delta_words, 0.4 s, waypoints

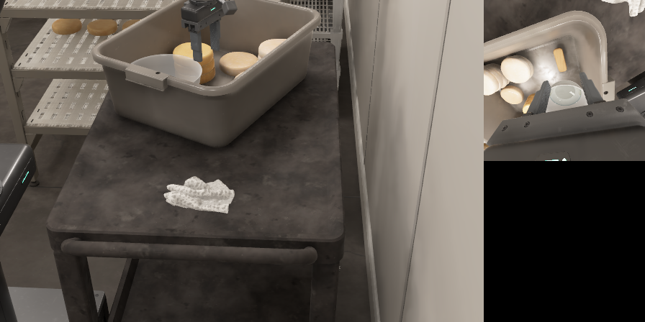R -97 734 1505, 1 100 0, -55 0 -83, 58. Camera 1781, -1 57 82, 100 2 0

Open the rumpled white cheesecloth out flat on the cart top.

R right 4 up 9 near 98 ccw 8 open 9
